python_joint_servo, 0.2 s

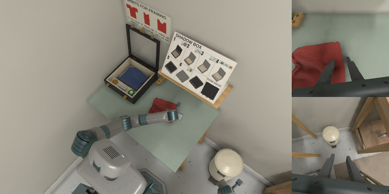R joints 95 93 -122 137 -132 67 -101, 395 -496 160, 31 -14 -94, -41 -91 0, 42. L joints 38 8 -52 85 6 -94 62, 688 75 31, 44 20 -87, 27 -96 -8, 43. Torso joints 824. Base. Camera 61 -284 1565, 35 36 -87, 61 -79 -9
right.servo_j([1.654, 1.626, -2.137, 2.388, -2.300, 1.161, -1.763])
right.gripper.move(0.042)
left.servo_j([0.655, 0.140, -0.903, 1.477, 0.101, -1.638, 1.076])
left.gripper.move(0.043)
torso.move(0.824)
base.move(0.000, 0.000, 0.000)

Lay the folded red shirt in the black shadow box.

right.servo_j([1.652, 1.638, -2.134, 2.387, -2.298, 1.163, -1.766])
left.servo_j([0.651, 0.140, -0.904, 1.470, 0.098, -1.627, 1.077])
